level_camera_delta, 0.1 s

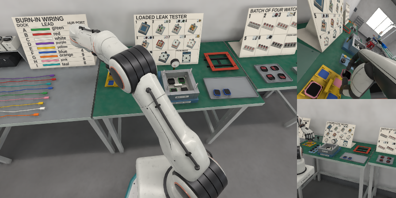R -151 606 612, 4 100 -1, 100 -4 -1, 17, tips 24 39 155, 24 91 156, 9 63 89, -15 60 80, -31 59 73. Base. Head -6 54. Camera 673, 0 81 59, 100 0 0

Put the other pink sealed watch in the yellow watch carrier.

R489524502501500502485t501508497i501492497m500500500r500500500l501500500 B500500500 E500500
